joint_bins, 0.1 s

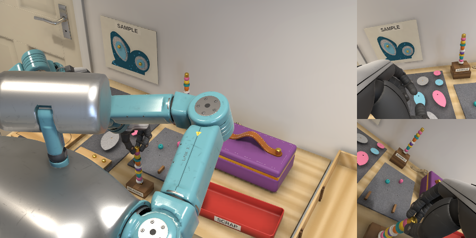R joints 119 -3 -95 107 75 -100 124, 425 60 173, 0 0 -100, 96 -28 0, 8, tips 15 35 125, 24 57 125, 7 59 126. L joints 48 60 -12 127 62 -86 72, 512 281 220, 18 -47 -87, -94 -35 0, 10, tips 18 -29 106, 18 -65 108, 6 -44 74. Torso joints 227. Base. Camera -341 -551 1026, 68 41 -61, 52 -85 0

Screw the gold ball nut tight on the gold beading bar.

126 120 129 114 138 116 148 0 128 129 128 128 128 128 128 128 128 128 128 128 128 128 128 128 27 128 128 128 128 128 128 128 128 128 128 128 128 128
